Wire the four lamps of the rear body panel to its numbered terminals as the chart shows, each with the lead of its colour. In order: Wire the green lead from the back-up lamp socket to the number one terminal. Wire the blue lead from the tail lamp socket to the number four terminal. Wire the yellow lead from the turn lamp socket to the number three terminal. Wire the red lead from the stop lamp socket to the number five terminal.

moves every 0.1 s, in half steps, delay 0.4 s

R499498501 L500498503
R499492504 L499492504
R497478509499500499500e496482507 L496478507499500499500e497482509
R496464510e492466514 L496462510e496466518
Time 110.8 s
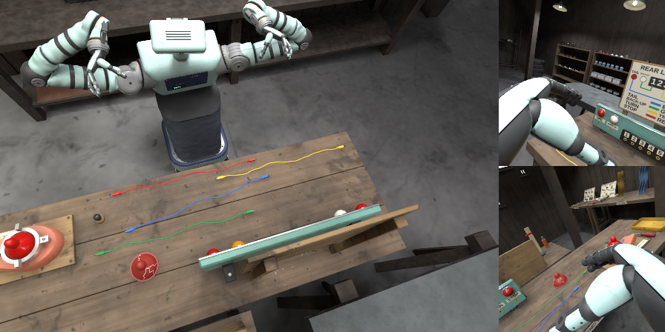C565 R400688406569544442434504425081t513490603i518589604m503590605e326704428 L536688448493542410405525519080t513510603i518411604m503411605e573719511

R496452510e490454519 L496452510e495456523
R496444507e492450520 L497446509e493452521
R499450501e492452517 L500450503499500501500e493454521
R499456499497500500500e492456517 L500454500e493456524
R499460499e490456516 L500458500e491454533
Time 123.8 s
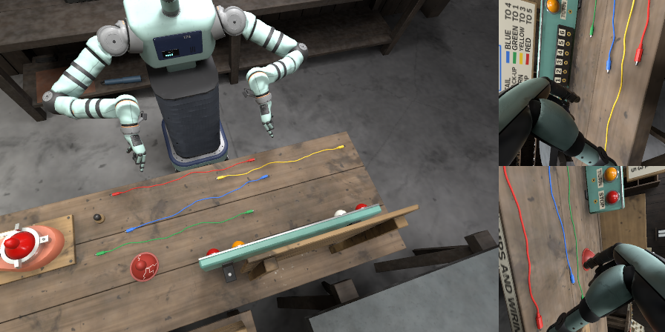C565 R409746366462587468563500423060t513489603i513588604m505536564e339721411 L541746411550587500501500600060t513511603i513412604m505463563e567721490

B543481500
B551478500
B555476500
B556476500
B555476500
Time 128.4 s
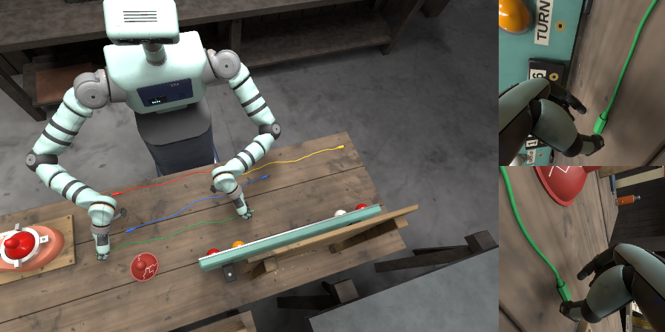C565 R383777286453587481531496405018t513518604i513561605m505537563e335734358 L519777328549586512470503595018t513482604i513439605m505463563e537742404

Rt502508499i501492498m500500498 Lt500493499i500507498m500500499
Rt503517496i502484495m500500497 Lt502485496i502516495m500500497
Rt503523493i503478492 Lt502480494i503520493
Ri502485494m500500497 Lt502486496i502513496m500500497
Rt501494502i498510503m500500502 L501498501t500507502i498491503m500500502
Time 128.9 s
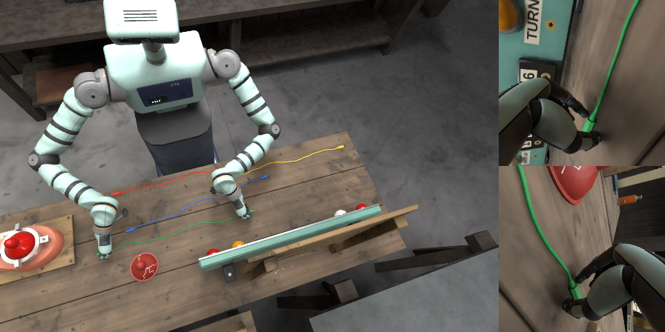C565 R384779286454587481531496405011t511521604i514554604m505537562e336735358 L519780328549586512470503595010t512477604i513446604m505463562e537742404

Rt502492502i498512503m500500502 Lt501508502i498489503m500500502
Rt503491503i498513503m500500502 Lt501509502i498488502
Rt502499501i499502501m500500501 Lt501504501i500501501m500500501
Rt502506499i501492498m500500499 Lt501501501i500506500m500500501
Rt502511497i502485496m500500497 Lt501500500i501508499
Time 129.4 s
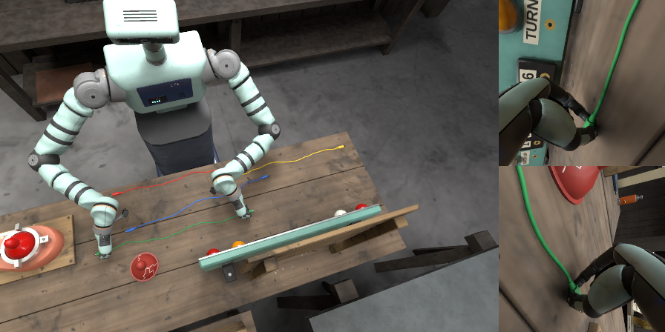C565 R384780286454587481531496405006t511526603i513552605m505536561e336735358 L519780328549586512470504595006t512474604i513446605m505463561e537742404

Rt503512497i502487496 Li501509499
Rm500500497 Li501507499
Rm500500497
Li501506500
Ri501493498m500500497 Lt501501500i501505500
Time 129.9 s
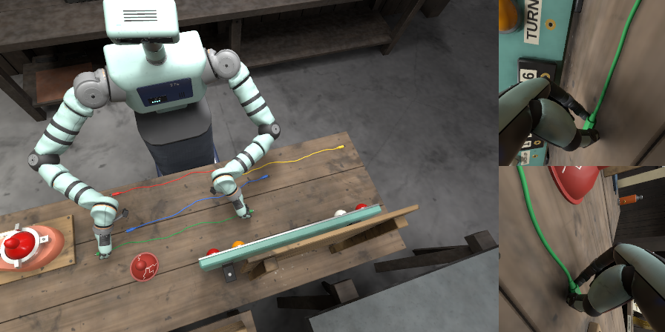C565 R384780286454587481531496405002t511529603i513549604m505537559e336735358 L519780328549586512471504595006t511476604i513450606m505463562e537742404

Lt501500500i501505499
Lt501495499i501505497m500500499
Rt503509498m500500498 Lt501490498i501509496m500500497
Lt502487497i502510495
Li502509496m500500497
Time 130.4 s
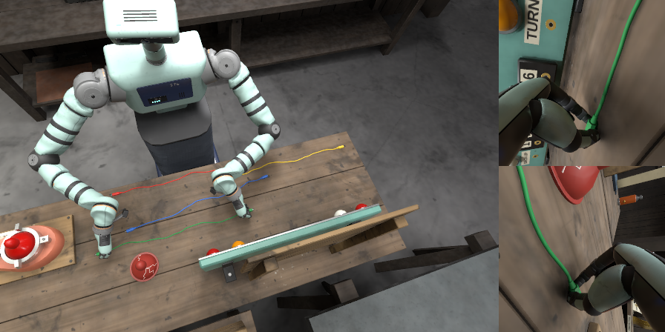C565 R384780286454587481531496405001t511529603i513549604m506537555e336735358 L519780328549586512471504595005t512477604i514454606m505463562e537742404

Li502510496m500500497
R499494501t503509497i501492497m500501499 L499494501
R503478503 L499478501m500500497
R509456506500498500500t502506498i501494498 L500456503500502500500t502492498i501508497
R519436512500490500500t501502499i500498499 L502438510500510500500t501495499i500505499m500500497
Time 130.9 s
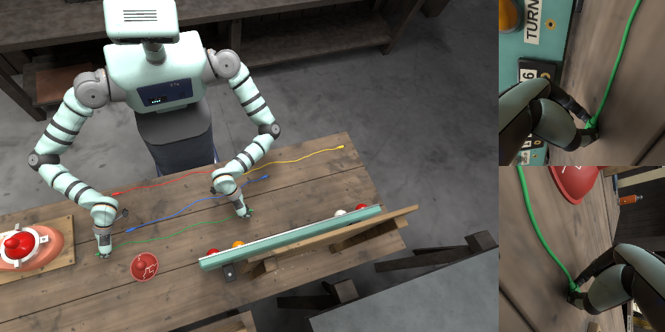C565 R384780286454587481531496405001t511530604i513549604m506537554e336735358 L519780328549586512470504595003t512475604i514455605m505463558e537742404

R529424519500480500500i500498500m500500501e491466486 L507426515500518500500t501496499i500504499m500499498
R537420525501472501500t500504499i500497499m500500502e490460485 L514422522500526500500t501495499i500506498
R546424528501466501500t501505499i501495499 L522424527501534499500t501493498i501508497
R551428530501462501500t500506498i501493498m500500501 L526428531503536500500t501492498
R554432533501460501500t500507498i501493498m500500499 L529432534503536500500t501491498i501509497m500500499e559442546
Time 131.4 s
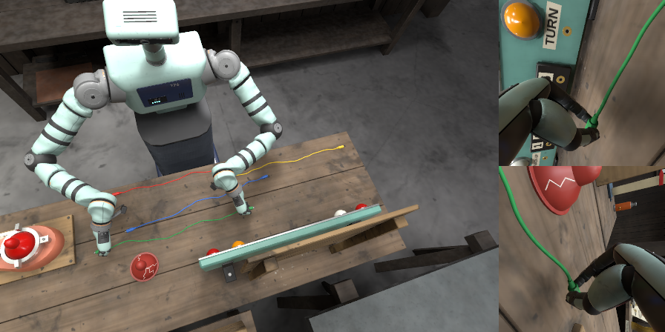C565 R389765289456587477541496409003t512529604i513550605m506538553e334730357 L520765330550587507480504598004t512475604i514454606m505463554e541738405

R554438533501462501500t500508497i501492497 L530438535503536500500t502489497i502510496
R553442532501462501500t501509497i502491497 L530444532503536500500i502511496
R550448532503462500500m500500499 L526450528501536501500t501489497
R546454528503462500500 L520454525501534501500
R537462522501464501500i501491497 L512462520503532500500
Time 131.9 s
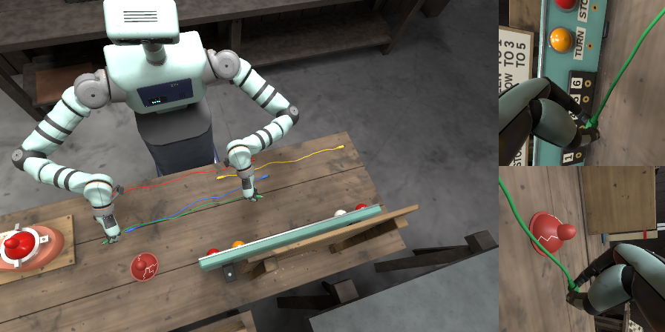C565 R403748296465586463570498429002t512529603i513549604m506538554e332721353 L527748338550586491514502599003t513474604i514455605m505462553e557724416

R526470517501468501500 L507470513503530500500
R516480510501474499500t501508498i500492498 L502478507500524500500t501490497i501509496m500500499
R509488506501482499500t501507498i501493498 L497486503500516500500t501493498i501507497
R503492503t501503499i501496499 Lt501496499i501504499m500500501
Rt501502500i501497499m500500501
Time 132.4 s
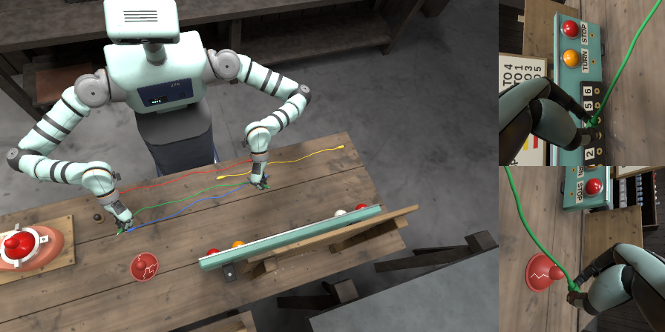C565 R413738302476586455588500453001t512530603i514549604m506538553e334715350 L530738342546586479542500591003t512474604i514455606m505462553e564714429

Ri500497499m500500502 Lm500501502
L500496503
Rt500505499m500500502
hold
R497498503
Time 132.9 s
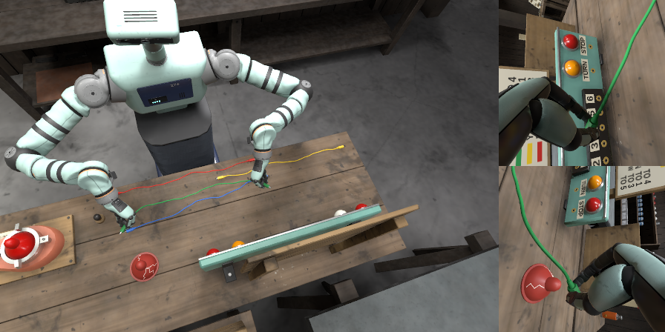C565 R415737302480587454592500460003t512528604i514550605m506537553e333715350 L530737342544586476548500588004t513475604i514454606m505463554e565713431

R497500503
Ri500495499
hold
R499496501
hold
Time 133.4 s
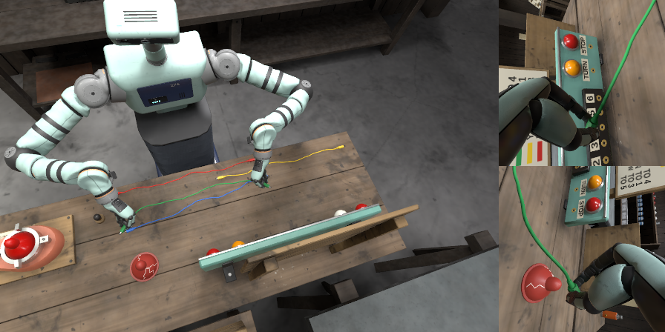C565 R414737302480587454592500460002t512529604i513550605m506537555e333715351 L530737342544586476548500588003t513475604i514454606m506463555e565713431

B500503500
B500510500
B500518500
B501527500
B501536500
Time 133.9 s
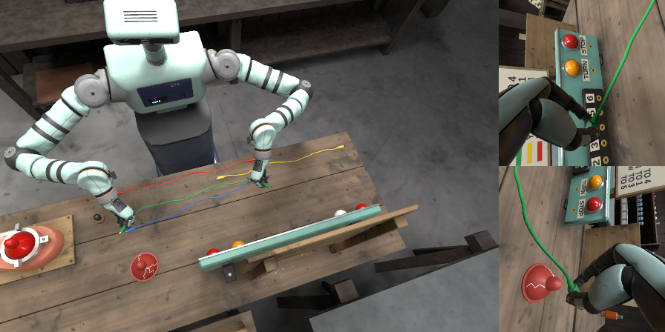C565 R414737302481587454592499460002t512529604i513550605m506537555e333715351 L530737342544586476548500588003t513475604i514454606m506463555e565713431

B500543500
B500550500
B501555500
B501560500
B500564500
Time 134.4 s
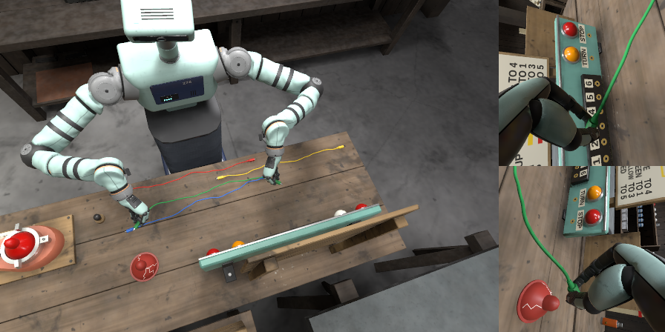C565 R430737307481587454592500460002t512529604i513550605m506537555e349715356 L546737347544586476548500588003t513475604i514454606m506463555e581713436

B500567500
B501569500
B501569500
B501568500
B501566500
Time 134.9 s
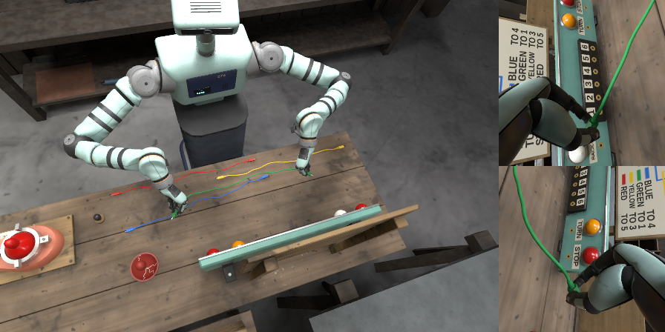C565 R465737319480587454592500460002t512529604i513550605m506537555e381715367 L581737359544586476548500588003t513475604i514454606m506463555e613713447

B500563500
B500559500
B501554500
B501547500
B500540500
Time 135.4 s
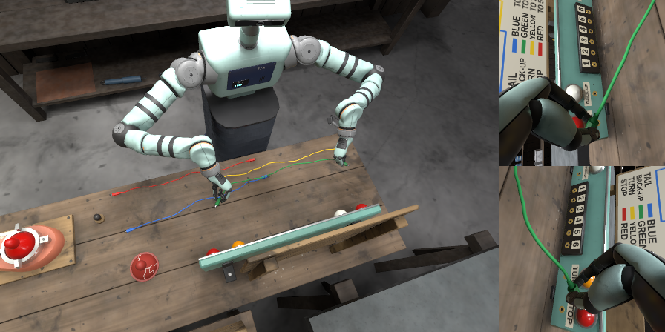C565 R497737329480587454592500460002t512529604i513550605m506537555e415715378 L613737369544586476548500588003t513475604i514454606m506463555e648713458

B500532500
B500524500
B500516500
hold
hold
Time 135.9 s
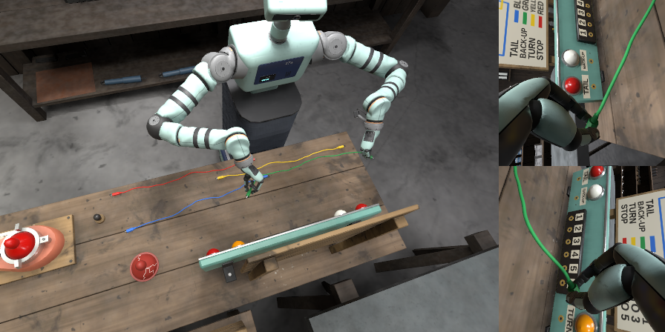C565 R521737337480587454592500460002t512529604i513550605m506537555e438715386 L637737377544587476548500588003t513475604i514454606m506463555e671713466

hold
hold
hold
hold
hold
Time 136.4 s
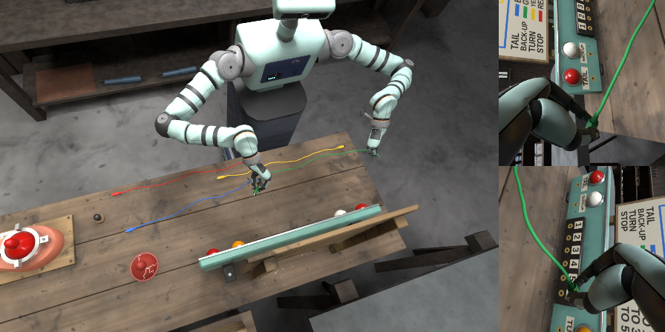C565 R524737338480587454592500460002t512529604i513550605m506537555e442715387 L640737378544586476548500588003t513475604i514454606m506463555e675713467

hold
R501498501 L496498499
R521502498500494500500 L484502485500508500500
R548506494500486500500 L473506468500516500500
R573512490499478499500 L461512451499522501500
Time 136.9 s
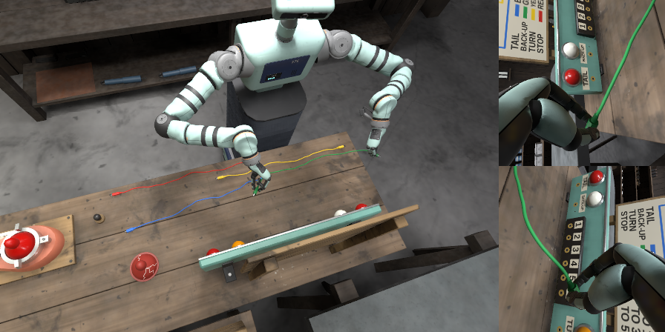C565 R524737338480587454592500460002t512529604i513550605m506537555e442715387 L640737378544586476548500588003t513475604i514454606m506463555e675713467

R590520490500472497500t499505499i501494498 L451520441499526501500t500495499i500506498m500500501
R597524489500470497500t499506498i501493497 L448526436499530501500t501494498i501507497
R599528487499468499500t500507498i502492497m500500499 L447528434497534500500t501492498i501508497m500499500
R597532486497466497500t501509497i502492497m500500498 L447532434496536501500t501491498i502509497m500499498
R595534486499464496500t502510497i502491497 L449536434497536503500t501490497i501509496
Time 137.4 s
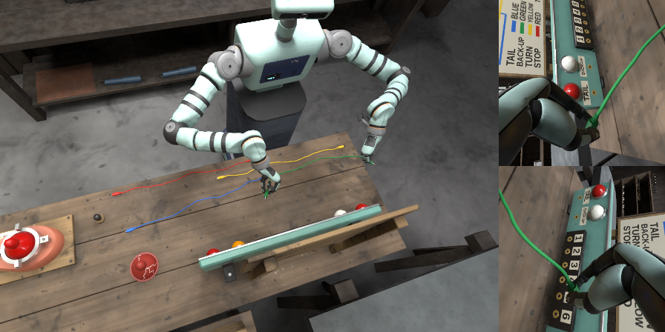C565 R539741336488587452597499474002t511529604i513550605m506537555e454720381 L631740368539587469561500579003t513475604i514454606m506463555e670718457

R585538485499464496500t502511497i501490497 L454540438497536503500t501489497i502511496
R575540483499464496500 L462540444496536501500m500500499
R559538482499466496500t503510497 L474538452497536500500
R544532484499468499500i501490496 L484534462499532501500
R527526487499476499500 L490526473499524501500
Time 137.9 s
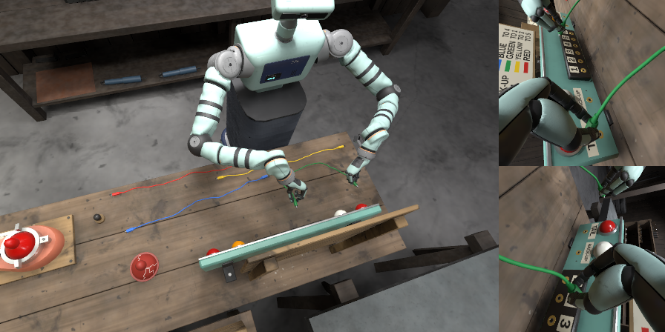C565 R568752330507587451600498509001t510529604i514549605m506537553e474727376 L616752347524587457585502552003t512474604i514454605m506462553e660726442

R514520488499486499500 L497518483497516500500
R504510496499494499500 L498508493
Rt503507498i501494498m500501499 Lt502491497i500509496
Rt502505499i500497499m499500500 Lt502494499i500505498
R499496501m500500501 Lt502496499i500504498m500500501
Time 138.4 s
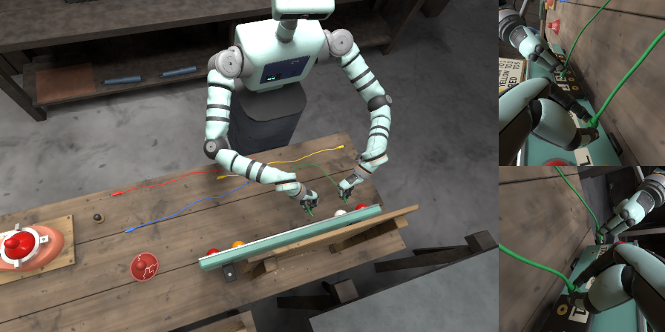C565 R577760326518587453595497531001t510529604i513548605m506537553e486730375 L613760338513586452595503531003t512474604i515455606m506462553e652729434

Rm500499502 L500498503m500500502
Ri501496499
hold
Ri501495498m500500501
R499508499507502501500t502506498i501494498
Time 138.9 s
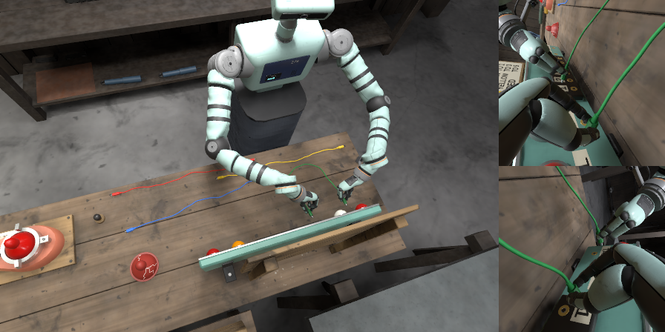C565 R577760326518586453595497531002t511529604i513549605m506537554e486730375 L613761338513586451595503532004t513475604i514454605m506462554e651729434

R500522492513502504500t502507498i501493498
R501528487514502505500m500500499
R501524487513504504500
R501516493509504503500
R499506496506502503500
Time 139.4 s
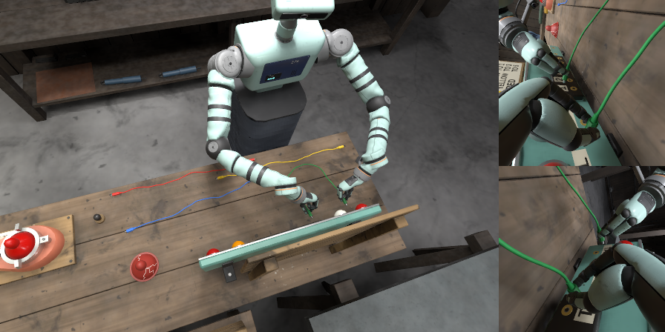C565 R577764324516590459595497530002t511529604i514549605m506537555e488730375 L613761338513586451595503532004t513475604i514454605m506462555e651729434

R499500499
hold
hold
hold
Lt500495499m500501501
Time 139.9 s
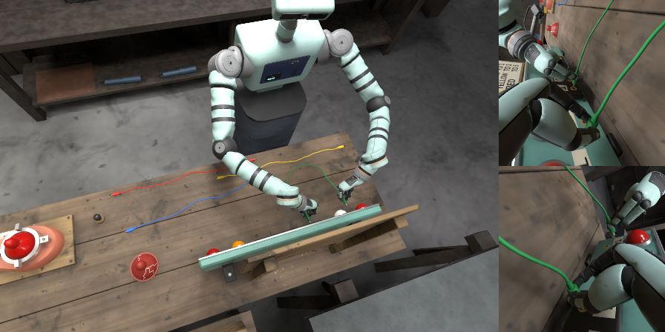C565 R577768322513593465596497528002t511529604i514549605m506537554e493729375 L613761338513586451595503532004t513475604i514454605m506462555e651729434

hold
R500496503
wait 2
R500496497
R501496496503500500500
R501496496
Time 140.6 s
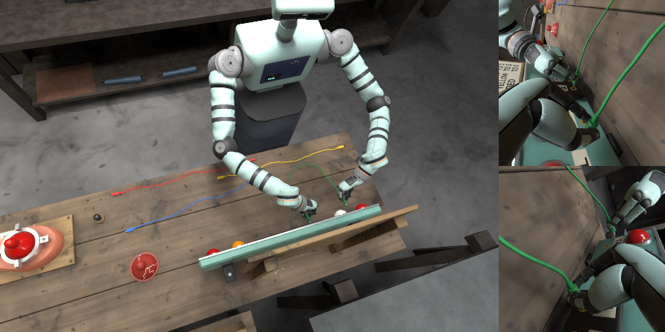C565 R578768322513592464596497528002t511529604i514549605m506537554e493729375 L613761338513586451595503532003t513475604i514454605m506463556e651729434

R503496494
R503496494
R501498496
R500498497t501508498i501493498
Rt501510497i501491497m500501499
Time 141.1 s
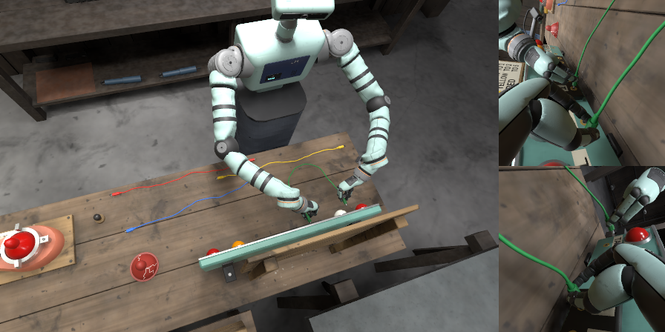C565 R578768321513593466596497528002t512529604i514549605m506537554e496728375 L613761338513586451595503532003t513475604i514454605m506463556e651729434

Rt500511496i501490496
Rt500513496i501488496
Rt500516494i502484494
Rt502524490i504478489
R500498497t502524489i505477488
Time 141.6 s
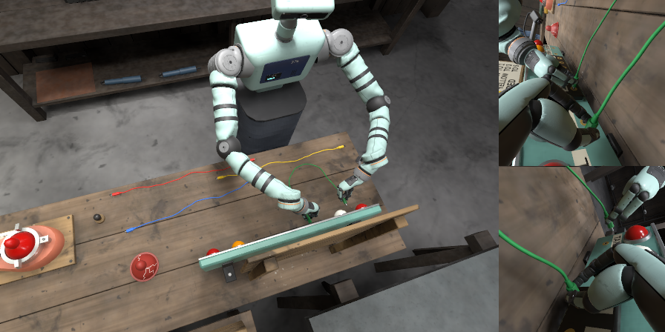C565 R579768320513593466596497528002t513529604i514549605m506537554e497728375 L613761338513586451595503532003t513475604i514454605m506463556e651729434

R501498496t502525489i505477488
R501498493
R501498490
R501498490
R501500490
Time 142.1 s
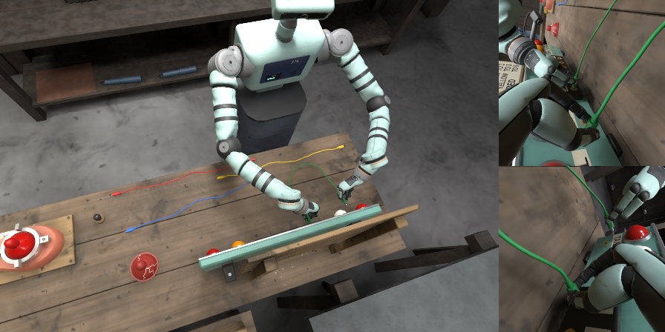C565 R579768320513593466596497528001t513530604i513548605m506538553e497728375 L613760338513586451595503532003t513475604i514454605m506463556e651729434

R500500489
R500500489
R497500489
R498498493
Rt499526488m500500499
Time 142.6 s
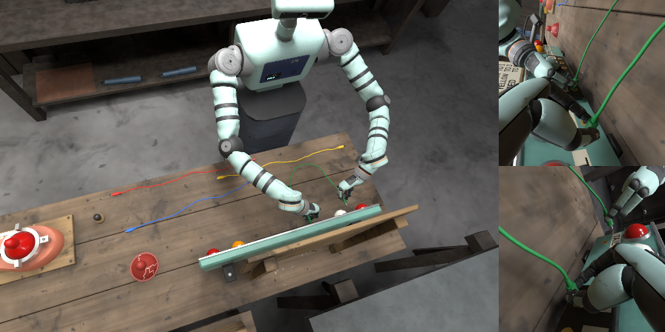C565 R579768319513593466596497528001t514529604i514547605m506538553e499727375 L613760339513586451595503532003t512475604i514454605m506463556e651729434

R500498494
R501498493
hold
R498500493
hold
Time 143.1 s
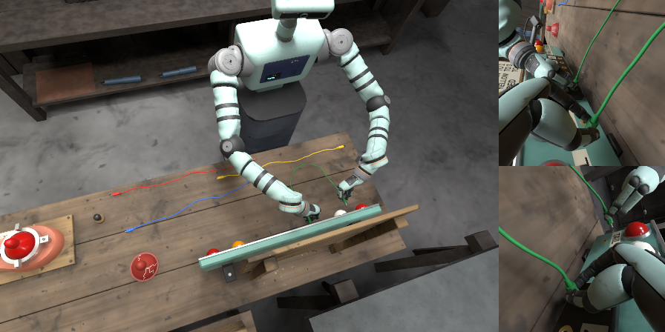C565 R580768318513593466596497528001t514529605i514547605m506538553e500727375 L613760339513586451595503532003t512475604i514454605m506463556e651729434

R497498492
R498498490
R500498492t498525489
R499496496t502526488
R497496500
R499496501
R497494503
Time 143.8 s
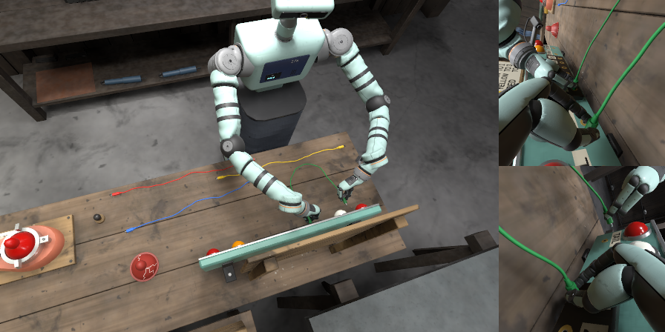C565 R580768318513593466596497528001t514529604i514547605m506538552e501727375 L613760339513586451595503532003t512475604i514454605m506463556e651729434

R497494503
hold
hold
Rt501514495i502488495
Rt501500500i500499500
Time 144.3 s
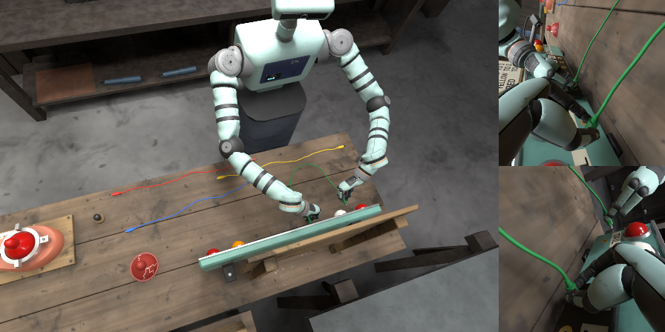C565 R579768318513593466596497528001t514529604i514548605m506538552e499727374 L613761338513586451595503532003t513475604i514454605m506463556e651729434

Rt500499500i500501500
Rt500498500i500501500
Rt500498500i500502500
Rt500498500i500502500
Rt500495500i500506500m500499504
Rt499496500
Ri499504500m500499507
Rm499499506
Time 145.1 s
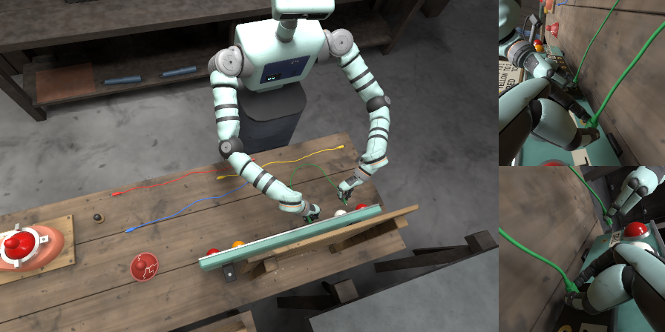C565 R579768318513593466596497528006t514526605i513551605m506538552e499727374 L613761338513586451595503532003t512475604i514454605m506463556e651729434

R496488507m499500505 L496494501
R489474514m500500502 L489492500
R476460519497506500500m500500502 L480490497
R461450523497514500500 L475490498
R444448526497522500500 L470490496
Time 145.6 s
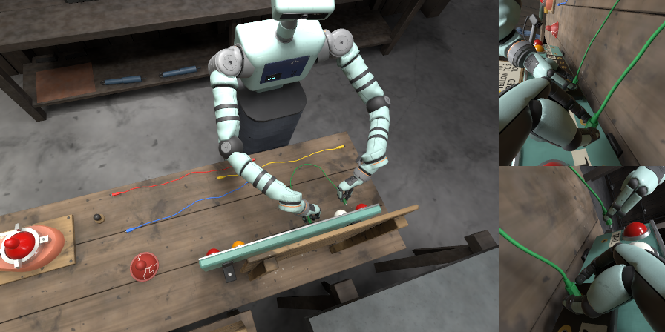C565 R579767319513593466596497528011t513522605i513556605m505536560e498727374 L613760338513586451595503532003t512475604i514454605m506463556e651729434

R425454528496530501500m500501501 L470490496
R414460528497534503500 L473490496
R407466527497534503500 L474492495
R404470524496532501500e414490523 L479496496
R401476524496532501500 L482498496
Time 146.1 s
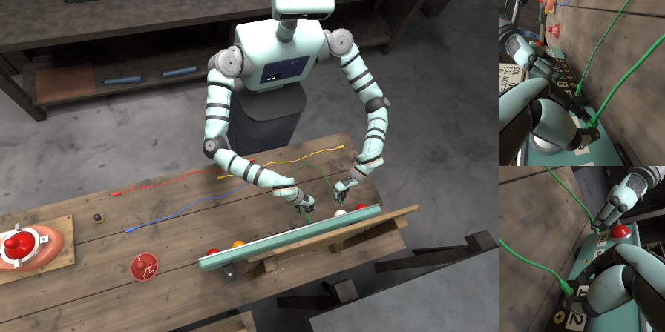C565 R567755325507592460599498512012t513522605i513556605m505536562e479725374 L607759337513586451595503532003t512475604i514454605m506463556e649729431

R400482523497532503500 L484498496
R400484523497532503500 L486500495
R407488521496534501500 L490504496
R417492520496532501500 L494504497
R431494517497526503500 L497504497
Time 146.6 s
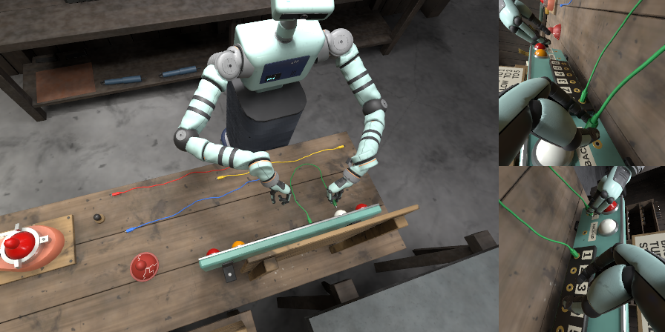C565 R537748332491590457598499478012t513522605i513556605m505537563e454721381 L600758335513586451595503532003t512475604i514454605m506463556e646728428

R451494513499518504500 L499502499
R470496508499510501500 L500500500
R487498504500504500500
L501498501
R501496501
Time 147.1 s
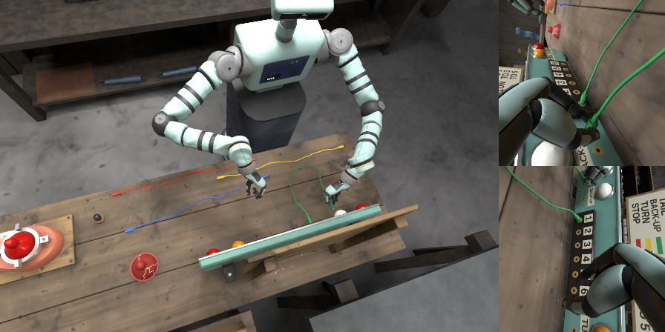C565 R519747336480588457590499457012t513522605i513556605m505537563e439715390 L599760333513586451595503532003t512475604i514454605m506463556e643729427

hold
L501498501501500501500t500494498i501506498
L504510493503500503500t500493498m500500499
L507524482506500503500
L508528474507498501500i501507498m500499499
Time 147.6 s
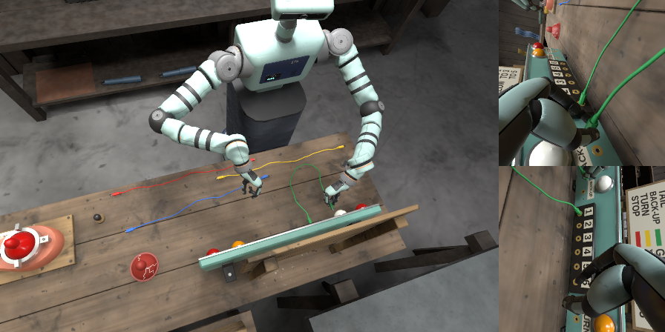C565 R518747336480588457590499456012t513522605i513556605m505537563e438714391 L599761333513586451595503532003t512475604i514454605m506463556e643729427

L509524473507498501500t501493498m500499499
L508516480t501491498i501509497m500499498
L505506489501500501500t502489497i502511496
Lt502491498i502509497
Lt502494498i501506498
